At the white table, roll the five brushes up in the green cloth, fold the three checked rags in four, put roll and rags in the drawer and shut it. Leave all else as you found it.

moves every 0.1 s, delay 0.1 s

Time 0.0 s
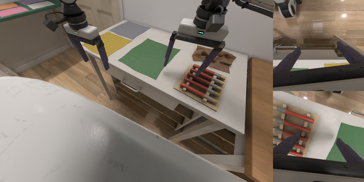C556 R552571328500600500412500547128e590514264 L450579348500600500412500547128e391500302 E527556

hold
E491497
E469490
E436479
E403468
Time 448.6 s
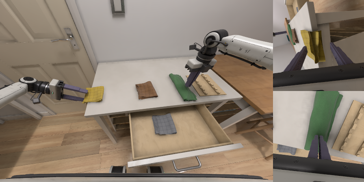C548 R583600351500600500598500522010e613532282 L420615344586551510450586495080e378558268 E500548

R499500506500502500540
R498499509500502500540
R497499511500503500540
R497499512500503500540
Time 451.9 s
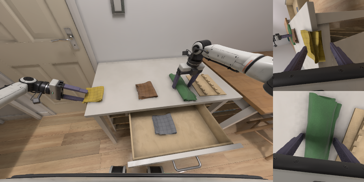C548 R581613362501600500599499512098e602538290 L420615344586551510450586495080e378558268 E500548

R500500500500500500460
R500500500500500500490
R500500500500500500490
R500500500500500500490
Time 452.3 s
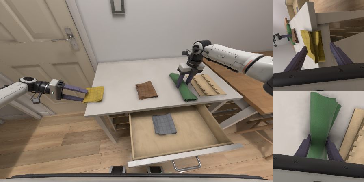C548 R581613362501600500599499512047e602538290 L420615344586551510450586495080e378558268 E500548

R500500500500500500490
R500500500500500500490
R511501501500501498490
R504502500500501500490
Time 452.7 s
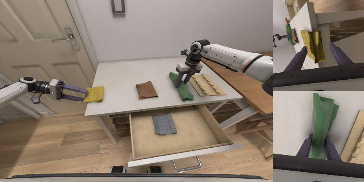C548 R580613362501600501599499512041e603538290 L421615344586550510450586495080e379558268 E500548

R500500500500500500490
R499500500500500500490
R500500500500500500490
R500500500500500500490
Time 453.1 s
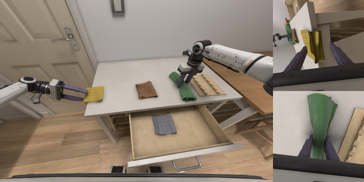C548 R581613362500600500599500511035e603538290 L421615344586551510450586495080e378557268 E500548

R500500500500500500490
R500500500500500500490
R500500500500500500490
R500500500500500500490
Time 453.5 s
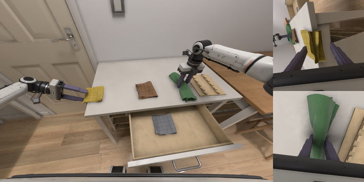C548 R581613362500600500599500511035e603538290 L420615344586551510450586495080e378558268 E500548

R500500500500500500490
R500501500500500500490
R501503500500500500490
R501503499500500499490
